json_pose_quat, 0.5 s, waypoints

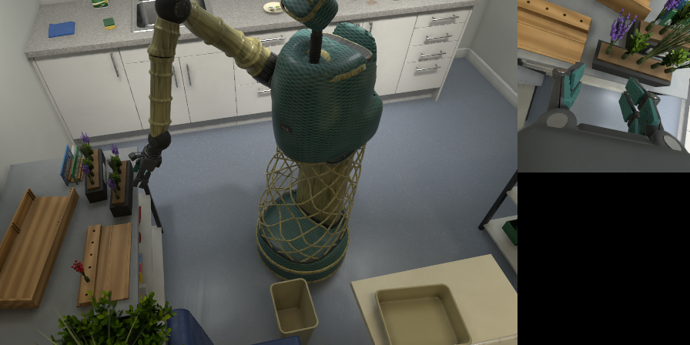R 711 -352 201, 43 -31 -85, -59 -81 0, 70. Base. Camera 1156 790 1463, -47 -47 -74, -69 72 -2
{"arm": {"position": [0.711, -0.352, 0.201], "rotation": [0.087, 0.913, -0.299, 0.262], "gripper": 0.070}, "base": [0.000, 0.000, 0.000]}

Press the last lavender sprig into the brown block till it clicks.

{"done": true}
